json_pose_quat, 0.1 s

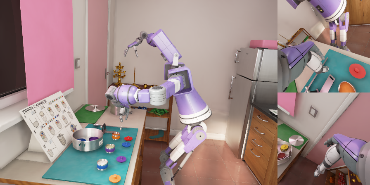R 464 -370 480, 0 0 -100, 100 0 0, 96, tips 15 -12 123, 21 106 124, 4 106 125, -13 107 122. L 400 309 109, 0 0 -100, 50 87 0, 16, tips 15 -25 124, 15 -69 126, 7 -44 74, -10 -40 66. Base. Camera 197 1581 623, 9 -97 -24, -99 -10 6
{"right": {"position": [0.464, -0.370, 0.480], "rotation": [0.001, 0.707, 0.707, 0.001], "gripper": 0.096, "thumb": [0.015, -0.012, 0.123], "index": [0.021, 0.106, 0.124], "middle": [0.004, 0.106, 0.125], "ring": [-0.013, 0.107, 0.122]}, "left": {"position": [0.400, 0.309, 0.109], "rotation": [0.001, 0.258, 0.966, 0.000], "gripper": 0.016, "thumb": [0.015, -0.025, 0.124], "index": [0.015, -0.069, 0.126], "middle": [0.007, -0.044, 0.074], "ring": [-0.010, -0.040, 0.066]}, "base": [0.000, 0.000, 0.000]}

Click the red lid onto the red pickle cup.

{"left": {"position": [0.376, 0.355, 0.094], "rotation": [0.001, 0.321, 0.947, 0.000], "thumb": [0.015, -0.026, 0.124], "index": [0.015, -0.068, 0.125], "middle": [0.006, -0.044, 0.074]}}
